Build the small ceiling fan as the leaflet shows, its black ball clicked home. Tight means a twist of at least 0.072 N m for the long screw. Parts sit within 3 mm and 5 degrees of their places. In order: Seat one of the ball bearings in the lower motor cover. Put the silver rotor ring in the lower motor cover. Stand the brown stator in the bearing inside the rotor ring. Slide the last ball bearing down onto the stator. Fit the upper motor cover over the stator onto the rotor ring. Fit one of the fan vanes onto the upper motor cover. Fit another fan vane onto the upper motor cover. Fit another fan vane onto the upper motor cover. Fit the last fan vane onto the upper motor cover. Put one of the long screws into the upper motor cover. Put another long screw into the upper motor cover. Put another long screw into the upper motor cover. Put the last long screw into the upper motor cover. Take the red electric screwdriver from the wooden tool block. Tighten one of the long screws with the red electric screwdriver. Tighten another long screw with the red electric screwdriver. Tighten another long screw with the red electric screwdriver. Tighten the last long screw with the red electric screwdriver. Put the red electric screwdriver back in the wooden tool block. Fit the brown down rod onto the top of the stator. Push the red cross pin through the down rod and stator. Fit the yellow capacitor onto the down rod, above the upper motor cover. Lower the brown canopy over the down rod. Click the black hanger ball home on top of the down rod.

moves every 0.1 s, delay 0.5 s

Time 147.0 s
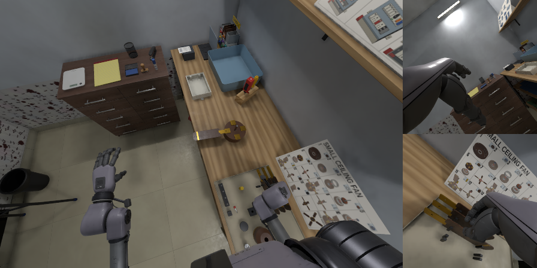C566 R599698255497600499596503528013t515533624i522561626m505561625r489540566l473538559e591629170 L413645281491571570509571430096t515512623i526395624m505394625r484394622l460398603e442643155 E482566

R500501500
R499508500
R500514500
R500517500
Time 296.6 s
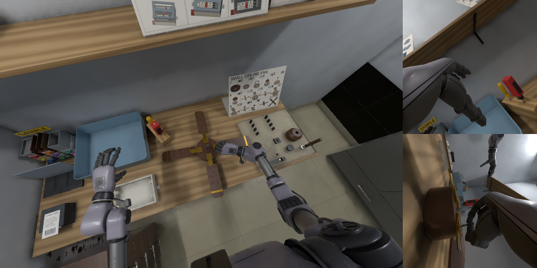C566 R525710321444552565418453467000t514537609i521551610m505544568r488542560l473539555e588653234 L411651281490571570510571430096t515512623i526395624m505394625r484394622l460398603e441649155 E482566

Rt501498500m500500504r500499503l500499503
Rr500499502
Rt500501500
Rm500500501r500500501
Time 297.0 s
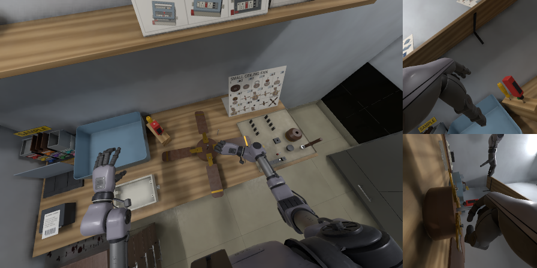C566 R525710321444552565418453467003t514533609i522557610m505544569r488541561l473539556e589653234 L411651281490571570510571430096t515512623i526395624m505394625r484394622l460398603e441649155 E482566

hold
hold
hold
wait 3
R500487501500501500500
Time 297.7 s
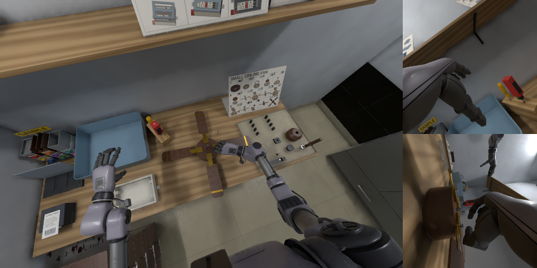C566 R525710322444552565418453467008t515530609i522562610m505544574r489540566l473537559e589653234 L411651281490571570510571430096t515512623i526395624m505394625r484394622l460398603e441649155 E482566

R503477501498502500500
R510480499493506500500
R517490499489509500500
R519496498487511499500
R521498499486512499500
R520499499486512499500
R521500499486512499500
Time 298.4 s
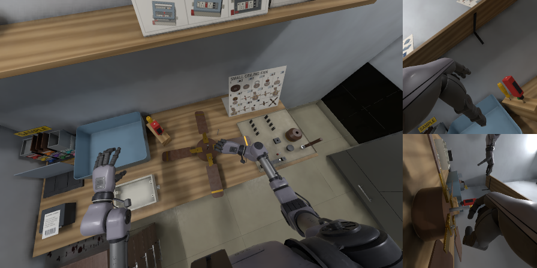C566 R526704322446553565417453470008t515530609i522562610m505544574r489540566l473537559e591652232 L411651281490571570510571430096t515512623i526395624m505394625r484394622l460398603e441649154 E482566

R521500499485512499500
R520500499485512499500
R520499500486512499500
R519500499487511499500
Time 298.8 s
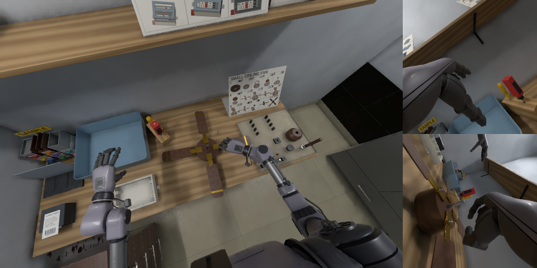C566 R535703321457567561414450494008t515530609i522562610m505544574r489540566l473537559e599649226 L411651281490571570510571430096t515512623i526395624m505394625r484394622l460398603e441649154 E482566

R515500500490509499500
R511500500493507499500
R506500500496504500500
R502500500499501500500
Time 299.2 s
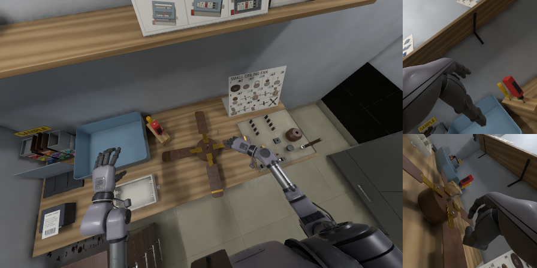C566 R544703320468580551414453520008t515530609i522562610m505544574r489540566l473537559e604647221 L411651281490571570510571430096t515512623i526395624m505394625r484394622l460398603e441649154 E482566

hold
hold
B500500501
B501497507
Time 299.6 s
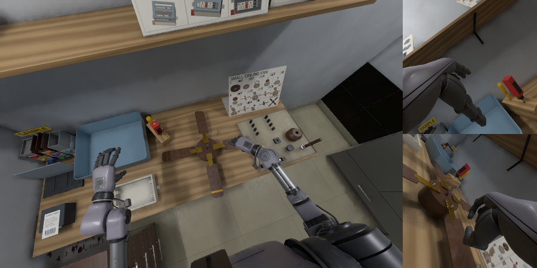C566 R551703320474587543417458536008t515530609i522562610m505544574r489540566l473537559e606645219 L411651281490571570510571430096t515512623i526395624m505394625r484394622l460398603e441649154 E482566

B502491520
B503485535
B505479548
B507474558
B508471566
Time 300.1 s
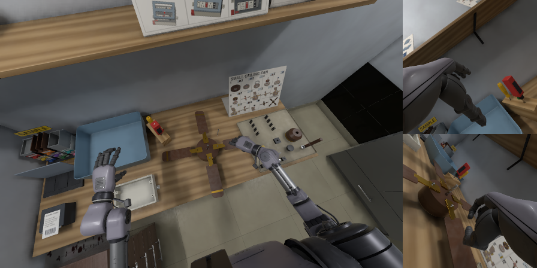C566 R551703320475587542417458536008t515530609i522562610m505544574r489540566l473537559e606645219 L411651281490571570510571430096t515512623i526395624m505394625r484394622l460398603e441649155 E482566

B509469572
B509468575
B508469571
B508471568
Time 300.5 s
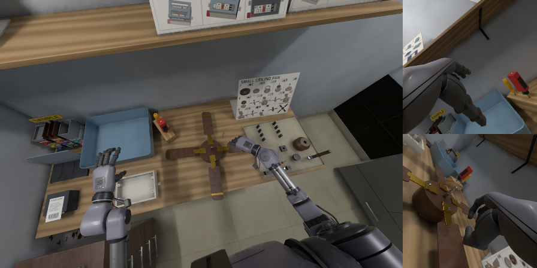C567 R552700326474587542416458535008t515530609i522562610m505544574r489540566l473537559e609642224 L413647285489571570511571430096t515512623i526395624m505394625r484394622l460398603e443645160 E482566

B507474561
B506478551
B504483538
B503489526
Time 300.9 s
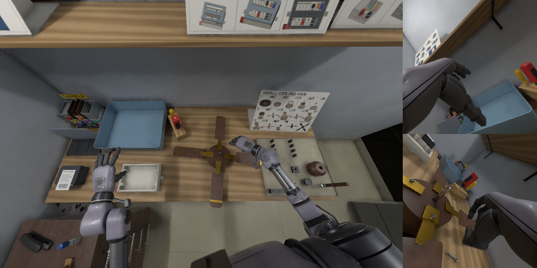C566 R548699324474587542416458534008t515530609i522562610m505544574r489540566l473537559e605641221 L409646280488571570512571430096t515512623i526395624m505394625r484394622l460398603e440644156 E482566

B501495512
hold
hold
hold
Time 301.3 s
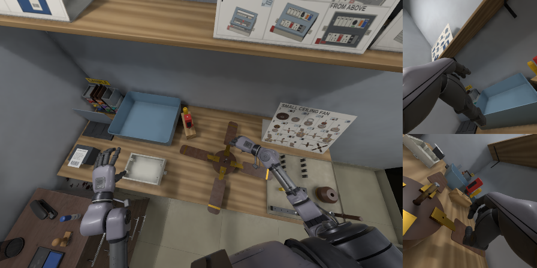C566 R550700322475587542417458536008t515530609i522562610m505544574r489540566l473537559e605642219 L410647282490571570510571430096t515512623i526395624m505394625r484394622l460398603e439645156 E482566

hold
R505500500497503500500t500501500i500499500
R510500499493505500500
R515499499490508499500
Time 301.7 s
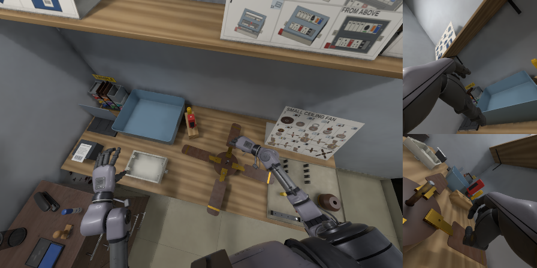C566 R551700321475587543417458538008t515530609i522562610m505544574r489540566l473537559e605642219 L411647283491571570509571430096t515512623i526395624m505394625r484394622l460398603e439645156 E482566

R518499500488510499500
R520499499487511499500
R521499500487511499500
R522500499486512499500
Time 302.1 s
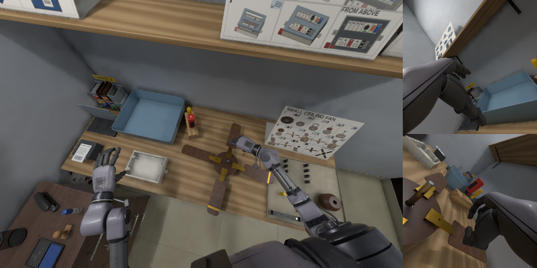C566 R553700321476588541419459541007t515531609i522562610m505544574r489540566l473537559e606641219 L411647283491571570509571430096t515512623i526395624m505394625r484394622l460398603e439645156 E482566

R522501499486512498500
R521502499486511498500
R521505500486511499500
R521514500487511499500
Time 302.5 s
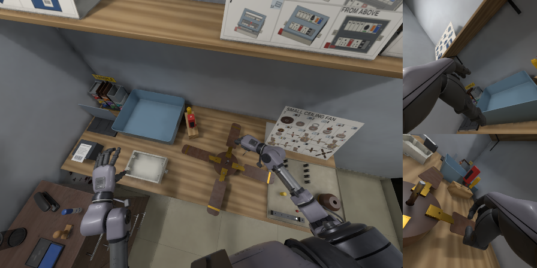C566 R561699320482595527425469559007t515531609i522561610m505544574r489540566l473537559e609639219 L411647283491571570509571430096t515512623i526395624m505394625r484394622l460398603e439645156 E482566

R520525500487511499500
R514536500491508499500
R509542500495505499500
R504538499497502499500
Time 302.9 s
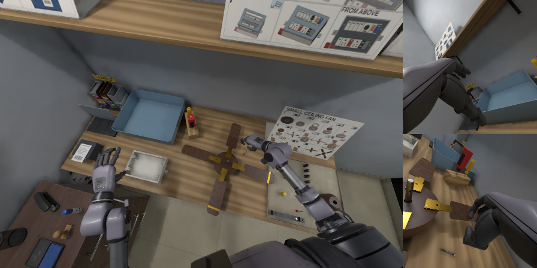C566 R570700319487599509436484576007t515531609i522561610m505544574r489540566l473537559e613636221 L411647283491571570509571430096t515512623i526395624m505394625r484394622l460398603e439645156 E482566

R501527500
R500513500
R500504500
hold
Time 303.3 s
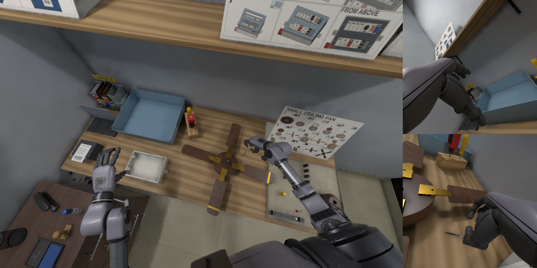C566 R578713318488599495448498585007t515531609i522561610m505544574r489540566l473537559e611638225 L411647283491571570509571430096t515512623i526395624m505394625r484394622l460398603e439645156 E482566

hold
R500507500500501500500
R501515499
R500517499
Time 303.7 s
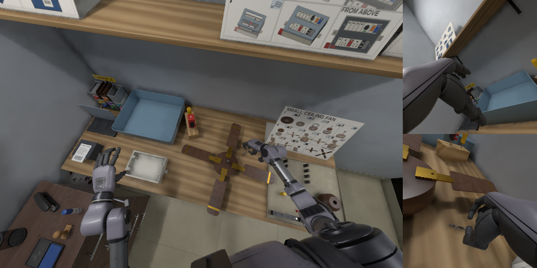C566 R578722318488599493448500586007t515531609i522561610m505544574r489540566l473537559e604643227 L411647283491571570509571430096t515512623i526395624m505394625r484394622l460398603e440645156 E482566

R500514500
R500508501
hold
hold
hold
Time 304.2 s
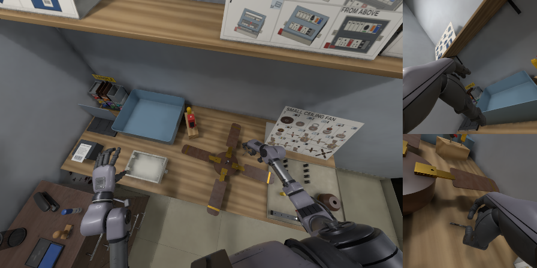C566 R578725318488599493449500586007t515531609i522561610m505544574r489540566l473537559e602644228 L411647283491571570509571430096t515512623i526395624m505394625r484394622l460398603e439645156 E482566

hold
R500501500
hold
R500502500
hold
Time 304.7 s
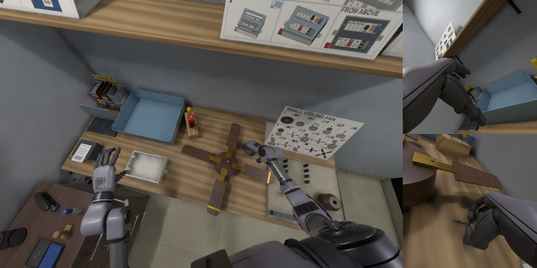C566 R578729318488599493449500586007t515531609i522561610m505544574r489540566l473537559e600645229 L411647283491571570509571430096t515512623i526395624m505394625r484394622l460398603e439645156 E482566

hold
Rt500501500i500498500
Rt500504500i500495500
hold
Rt500504500i500495500
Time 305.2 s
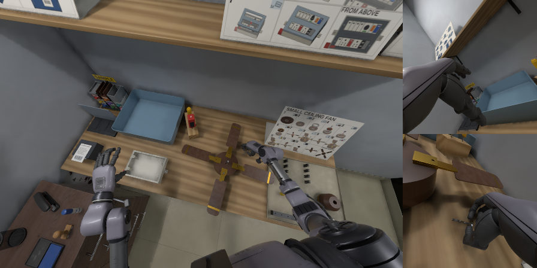C566 R579730318488599493449500586007t516531608i522561610m505544574r489540566l473537559e599645230 L411647283491571570509571430096t515512623i526395624m505394625r484394622l460398603e439645156 E482566

Rt500503500i500495500
Rt500503500i500495500
Rt500503500i500495500
Rt500503500
Rt500500499i500499499
R500501499t500502498i500497497m500500499r500500499l500500499
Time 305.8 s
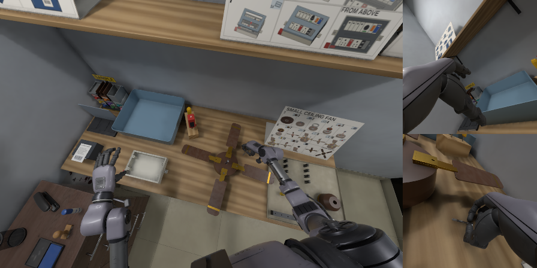C566 R579730318488599493449500586000t516535608i522556610m505544574r489540566l473537559e599645230 L411647283491571570509571430096t515512623i526395624m505394625r484394622l460398603e439645156 E482566

Rt501505497i500495496m500500497r500500497l500500497
R500501500
R500501500i500496498m500500497r500500497
R500502500t501503499i500498499m500500497r500500497l500500498
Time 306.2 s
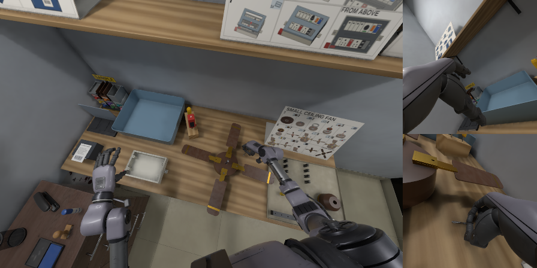C566 R579730318488599493449500586000t516537609i521551610m505544574r489540566l473537559e599645230 L411647283491571570509571430096t515512623i526395624m505394625r484394622l460398603e439645156 E482566

Rm500500497l500500498
Rm500500497r500501498
R500501499
Ri500498500m500500498r500501499l500501499
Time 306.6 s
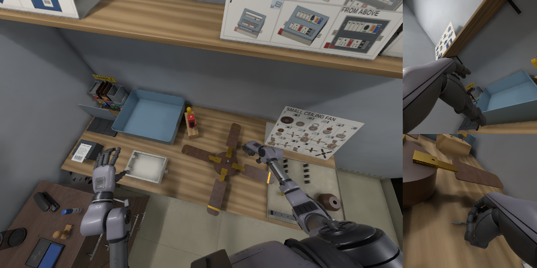C566 R579730318488599493449500586000t516538607i521550608m505544571r489540563l473537557e599645230 L411647283491571570509571430096t515512623i526395624m505394625r484394622l460398603e439645156 E482566

R500501500
hold
hold
R500497500
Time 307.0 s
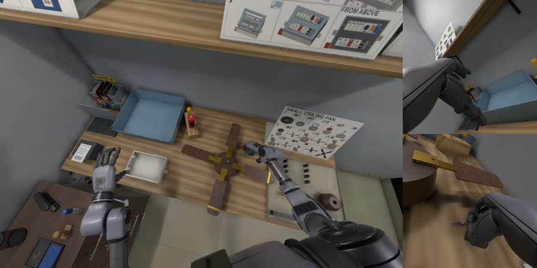C566 R579730318488599493449500586000t516538607i521550608m505544568r489541560l473537555e599645230 L411647283491571570509571430096t515512623i526395624m505394625r484394622l460398603e439645156 E482566

R500493499
R500491499i500497498l500501500
R500491500i500497499r500501499l500501499
R499491501t500502499i500498499l500501500
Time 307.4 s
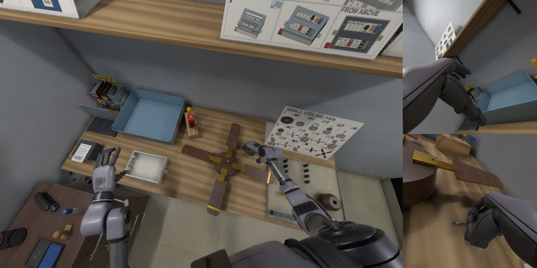C566 R579730318488599493449500586000t516538607i521550609m505544566r488541560l473538554e599645230 L411647283491571570509571430096t515512623i526395624m505394625r484394622l460398603e439645156 E482566

R499491500m500500501r500500501
R500491500l500500501
R501491500
R500490500
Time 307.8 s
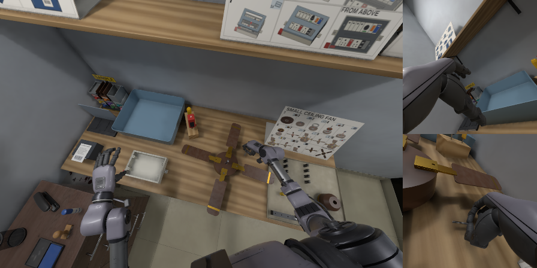C566 R579727317488599493449500586000t516538608i521550609m505544566r488541560l473539554e601644228 L411647283491571570509571430096t515512623i526395624m505394625r484394622l460398603e439645156 E482566

R500491500
R500491500
R500492500
R500495500
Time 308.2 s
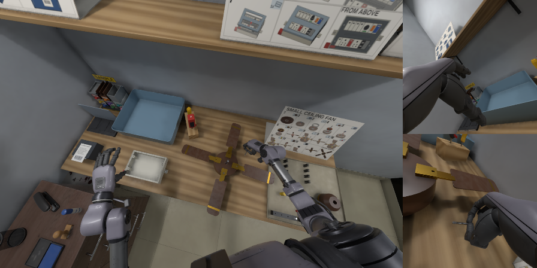C566 R578723318488599493449500586000t515538608i521550609m505544567r488541560l472539554e603643227 L411647283491571570509571430096t515512623i526395624m505394625r484394622l460398603e439645156 E482566

hold
hold
R500488500500500501500
R499475500501499501500
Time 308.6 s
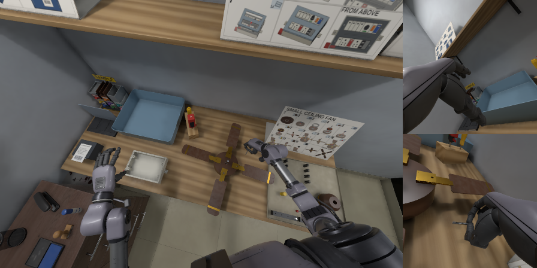C566 R578719318488599493449500586000t515538608i521550609m505544567r488541560l473539554e605642226 L411647283491571570509571430096t515512623i526395624m505394625r484394622l460398603e439645156 E482566

R496464499504497504500
R492461498507495507500t501503499i500498499
R490465497510493509500
R488473497511491511500i500497499r500500499
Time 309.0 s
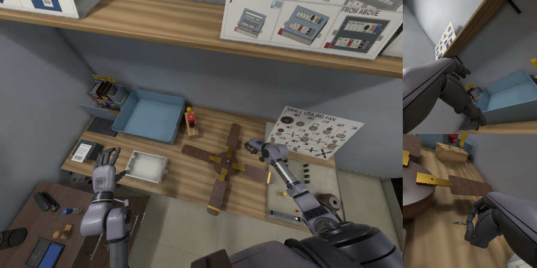C566 R578718318488599493449500586000t515538608i521550609m505544567r488541560l473539554e606641226 L411647283491571570509571430096t515512623i526395624m505394625r484394622l460398603e439645156 E482566

R487481497512491511500t501504499i500497498m500500499l500500499
R487484498512491511500m500500498r500500498
R487486497511491512500i500496498
R488487498511492511500
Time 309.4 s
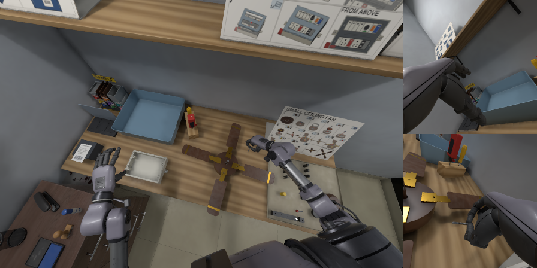C566 R576703317482598500445490583000t515538608i521550609m505544567r488541560l473539554e616634223 L411647283491571570509571430096t515512623i526395624m505394625r484394622l460398603e439645156 E482566

R488487498512492511500
R487487498511491511500t501504498m500500501r500500501
R487485499512491511500
R487485499512491512500
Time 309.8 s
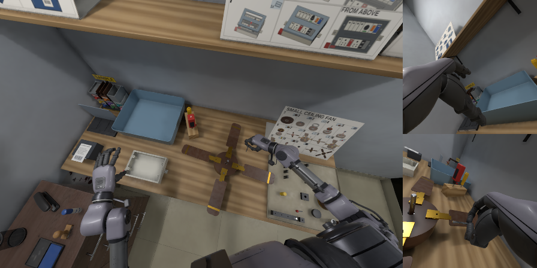C566 R570694317466593513438467571000t515539608i521550610m505544566r488541559l472539553e625625224 L411647283491571570509571430096t515512623i526395624m505394625r484394622l460398603e439645156 E482566

R487486499512491512500
R487486499512491512500
R487487499511492511500
R488488499511492510500
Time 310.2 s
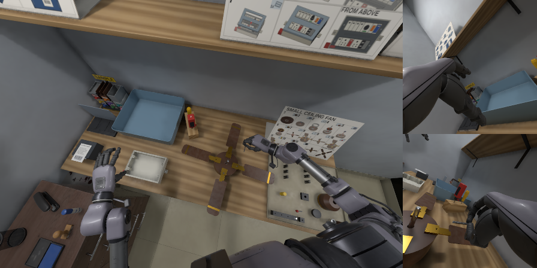C566 R563688316450583523437446556000t515538608i521550610m505544566r488541559l472539553e630620228 L411647283491571570509571430096t515512623i526395624m505394625r484394622l460398603e439645156 E482566

R490491499509493508500
R494494499506495506500
R497497499r500500499
R499499500t501503499i500497498
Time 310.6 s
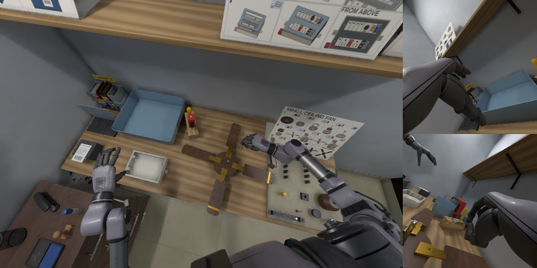C566 R557681316434569530441428536000t515538608i521550610m505544566r488541559l472539553e628622231 L411647283491571570509571430096t515512623i526395624m505394625r484394622l460398603e439645156 E482566

Rr500500501
Rm500500501l500500501
R500500500501500500500
R498501500503499499500
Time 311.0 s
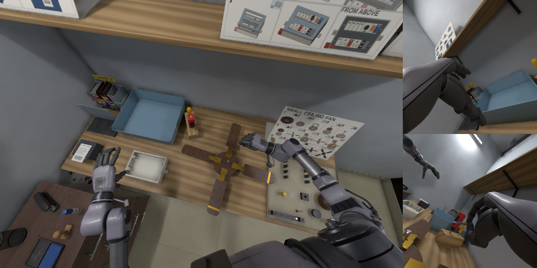C566 R553677315424557532447418522000t515538608i521550610m505544566r488541559l472539553e623627233 L411647283491571570509571430096t515512623i526395624m505394625r484394622l460398603e439645156 E482566

R496503499506497497500
R494504499510496495500
R493505499513495494500
R492506499515494494500
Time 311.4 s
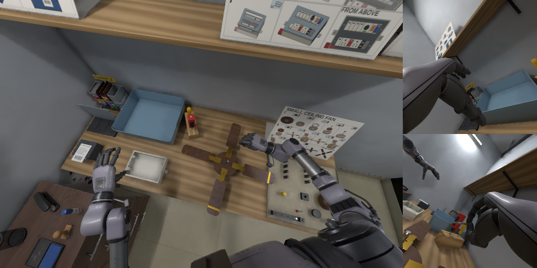C566 R553677315424557531447418522000t515538608i521550610m505544567r488541560l473539554e623627233 L411647283491571570509571430096t515512623i526395624m505394625r484394622l460398603e439645156 E482566

R492506498515494494500
R492506498515494493500
R492505499515494493500
R492505499515494493500
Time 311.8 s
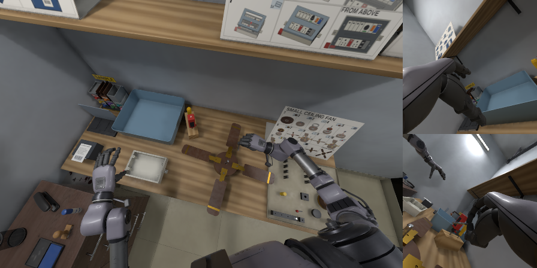C566 R551678315426557535442419510000t515538608i521550610m505544567r488541560l473539554e621629233 L411647283491571570509571430096t515512623i526395624m505394625r484394622l460398603e439645156 E482566

R492506498515494493500
R492506498514494494500
R492507499514494494500
R492510499515494493500
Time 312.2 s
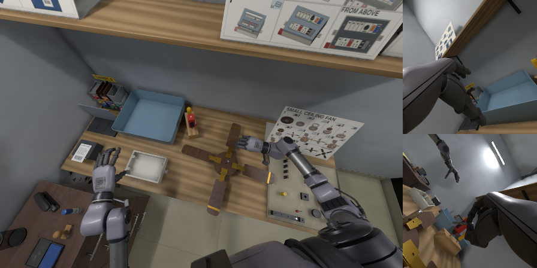C566 R548681315428556541434426486000t515538608i521550610m505544567r488541560l473539554e618632234 L411647283491571570509571430096t515512623i526395624m505394625r484394622l460398603e439645156 E482566

R492515499515494493500
R493527499513495494500
R495535499510496496500
R496532499506498497500
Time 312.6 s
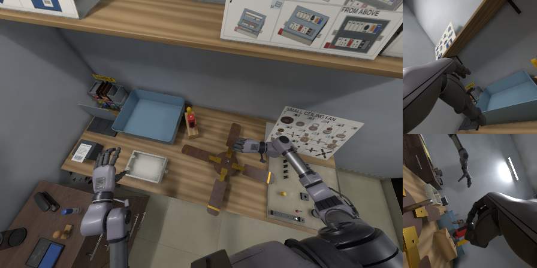C566 R544683314429553547430438465000t515538608i521550610m505544567r488541560l473539554e615634234 L411647283491571570509571430096t515512623i526395624m505394625r484394622l460398603e439645156 E482566

R499523500t502504498i500496498
R501514500i500497498m500500499r500500499l500500499
Rt502503498
Rm500500501l500499500
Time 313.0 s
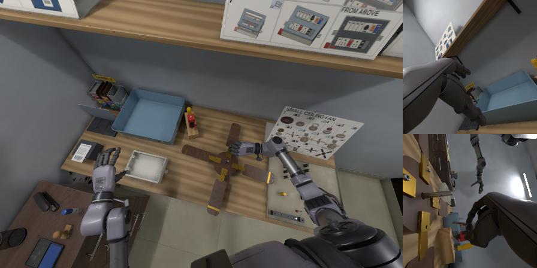C566 R541692314430549552429454447000t515538608i521550610m505544567r488541560l473539554e609639235 L411647283491571570509571430096t515512623i526395624m505394625r484394622l460398603e439645156 E482566

Rm500500501r500500501
Rt501503499
R500502500
R500504500
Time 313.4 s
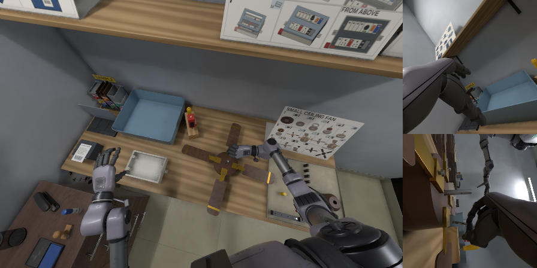C566 R541701314430548553428457445000t515538608i521550610m505544567r488541560l473539554e601643238 L411647283491571570509571430096t515512623i526395624m505394625r484394622l460398603e439645156 E482566

R500504500
R500503501
R500503501
R500503500
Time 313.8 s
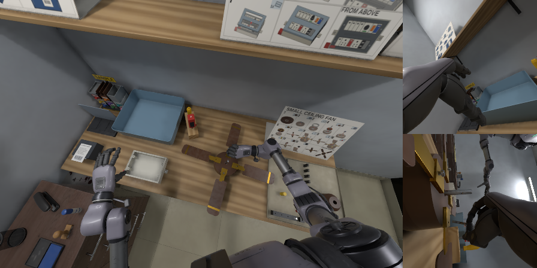C566 R541701314430548553428457445000t516538608i521550610m505544567r488541560l473538554e601643237 L411647283491571570509571430096t515512623i526395624m505394625r484394622l460398603e439645156 E482566

hold
R500501500
R501500499
R502499497
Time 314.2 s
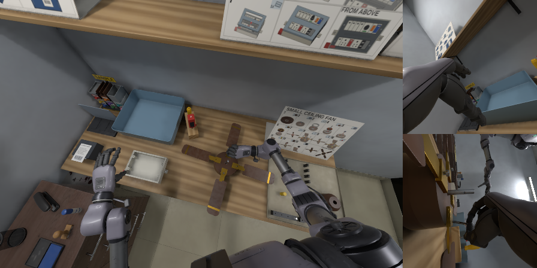C566 R541703314430548553428457445000t516538608i521550610m505544567r488541560l473538554e600643238 L411647283491571570509571430096t515512623i526395624m505394625r484394622l460398603e439645156 E482566

R503499496
R503499496
R504500496
R504501496
